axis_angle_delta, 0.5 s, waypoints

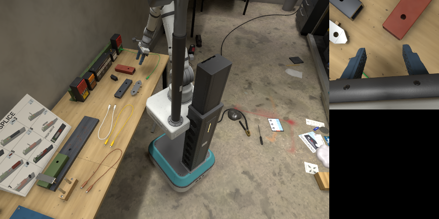R 502 29 115, 11 44 -89, 97 -24 0, 59. Base. Camera -565 578 985, 51 -37 -77, -60 -80 -2

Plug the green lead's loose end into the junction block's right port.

position: -5.4 -4.4 -1.0; rotation: 0.00 -0.01 1.00 30.3; gripper: 2.9
base: 0.0 0.0 0.0
